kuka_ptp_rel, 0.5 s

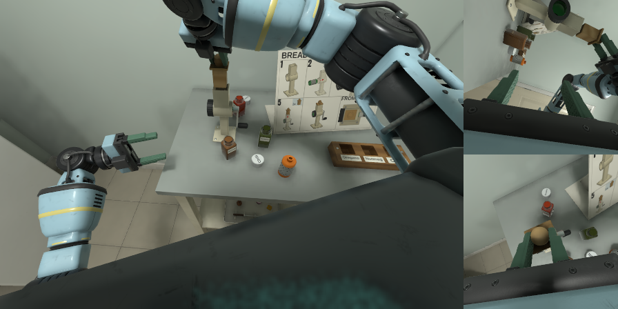R joints 113 16 -81 79 58 -104 88, 621 -128 307, 49 -32 -81, -55 -83 -1, 26. L joints 43 12 -6 79 -77 87 -157, 511 95 134, -1 -100 -1, 14 -1 99, 72. Torso joints 480. Base. Camera 132 -21 533, 58 -17 -80, -28 -96 0

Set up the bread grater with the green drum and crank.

R: PTP_REL {A1 -1.17, A2 0.29, A3 -0.48, A4 0.75, A5 -1.09, A6 0.67, A7 0.77}
R: GRIP(15.7)
L: PTP_REL {A1 0.19, A2 -0.05, A3 -0.05, A4 -0.20, A5 -0.05, A6 -0.01, A7 -0.01}
